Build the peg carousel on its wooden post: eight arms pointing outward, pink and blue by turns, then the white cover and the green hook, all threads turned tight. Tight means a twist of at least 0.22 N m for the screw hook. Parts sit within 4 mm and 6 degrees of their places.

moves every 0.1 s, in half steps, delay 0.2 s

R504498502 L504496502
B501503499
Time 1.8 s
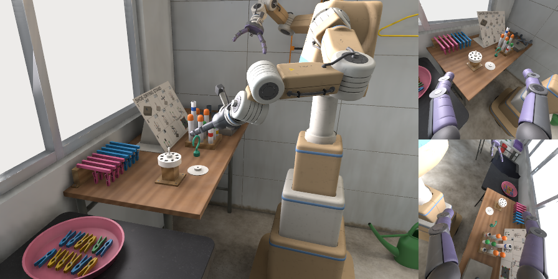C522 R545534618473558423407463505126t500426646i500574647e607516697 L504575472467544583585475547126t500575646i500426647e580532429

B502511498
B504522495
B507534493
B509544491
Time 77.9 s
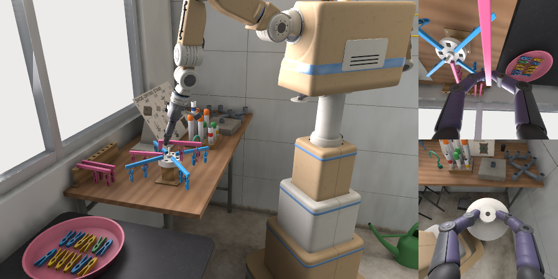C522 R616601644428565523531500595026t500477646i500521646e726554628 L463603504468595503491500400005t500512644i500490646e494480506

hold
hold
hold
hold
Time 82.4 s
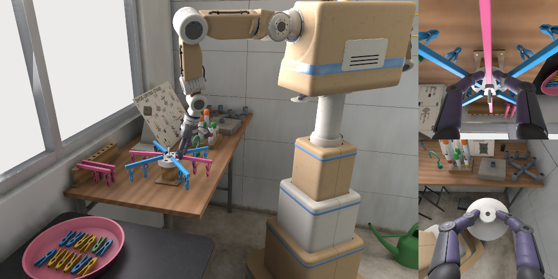C522 R617601644428565523531500595026t500477646i500521646e726554628 L473628532474596510472502404015t500517645i500485646e486508507

L462424517501510509500i500498500
L440450524504506515500i500499500
L413478535508502521500
L392492543511500526500
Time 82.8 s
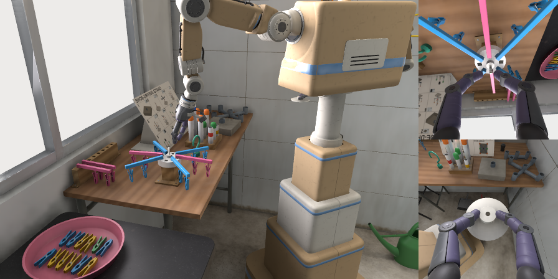C522 R617601644427565523531500595026t500477646i500521646e726554628 L467612535469594512465500406019t500518646i500482647e488492508

L384498546510498528500
L379498548511498531500
L384498546511498531500
L392498543510498528500
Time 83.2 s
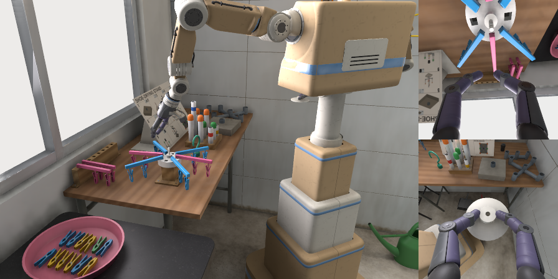C522 R617601644428565523531500595026t500477646i500521646e726554628 L443611545453586518465500406019t500518646i500482647e487497508

L416496534508498523500
L440498522506500518500
L471498512504500511500
hold
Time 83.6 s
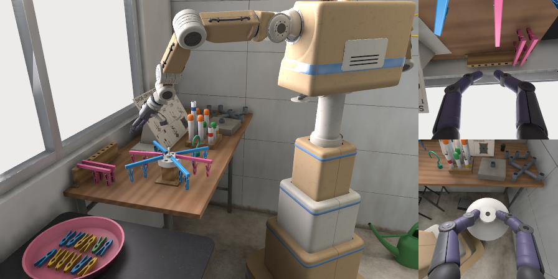C522 R617601644428565523531500595026t500477646i500521646e726554628 L422611553438576522466500406019t500518646i500482647e486511508

hold
hold
B500501500
B503507502
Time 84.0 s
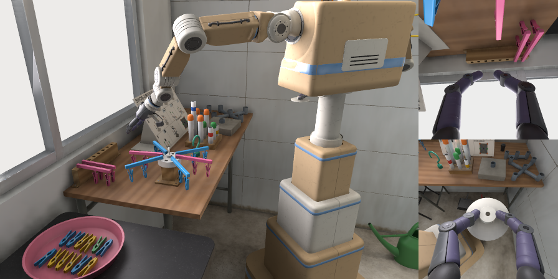C522 R617601644428565523531500595026t500477646i500521646e726554628 L419611554436573523466500406019t500518646i500482647e486514509

B509520506
Ri500491497 B515534510
B519544512
B522552514
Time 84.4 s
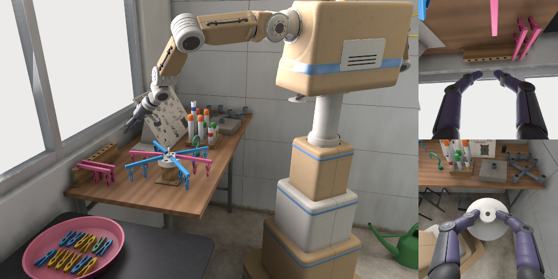C522 R611601644427564523530500596026t500477646i500521646e721554629 L415610552435573523467500406019t500518646i500482647e482515508

B522554515
B521551515
L508492497 B518544513
B514533510
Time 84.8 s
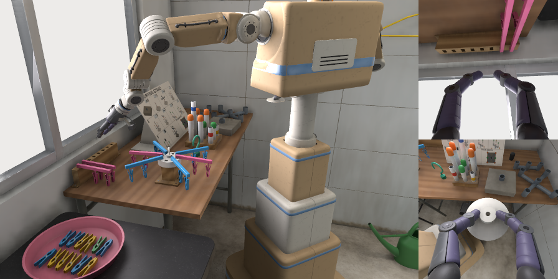C522 R582601644427565519526500597026t500478646i500521647e696554633 L390611543435573520471500404019t500518646i500482647e462515502

B508519506
hold
hold
hold
